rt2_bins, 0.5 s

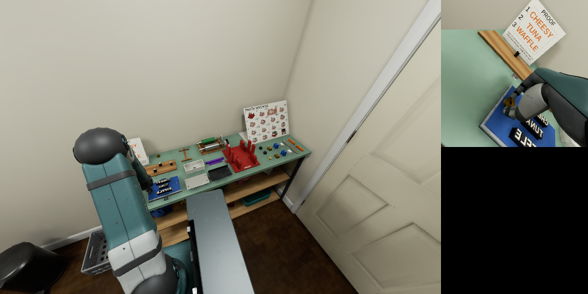R 195 -485 39, 0 0 -100, 24 -97 0, 11, tips 15 28 124, 15 64 125, 6 45 65. Base. Head -105 41. Camera -82 92 797, -20 -73 -66, -97 26 0

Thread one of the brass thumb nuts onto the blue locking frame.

0 128 128 128 128 128 128 207 128 119 129 127 137 129 128 128 130 128 128 128 128 128
